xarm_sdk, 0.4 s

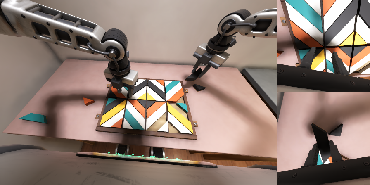R 479 -265 93, 2 1 -100, -75 -66 -2, 30. L 345 82 80, 0 0 -100, -31 -95 0, 45. Base. Head 4 55. Camera 112 5 415, 57 4 -82, 7 -100 0
right.set_servo_cartesian([479.3, -264.9, 93.3, -178.9, -0.3, -48.5])
right.set_gripper_position(228)
left.set_servo_cartesian([344.7, 81.6, 80.3, 179.8, -0.2, -17.8])
left.set_gripper_position(350)
base.move(0.0, 0.0, 0.0)
head.move(4.0, 54.9)

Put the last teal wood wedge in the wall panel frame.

right.set_servo_cartesian([393.5, -217.5, 93.6, -178.5, -1.8, -2.3])
right.set_gripper_position(0)
left.set_servo_cartesian([338.1, 209.2, 80.2, 179.9, -0.2, 12.3])
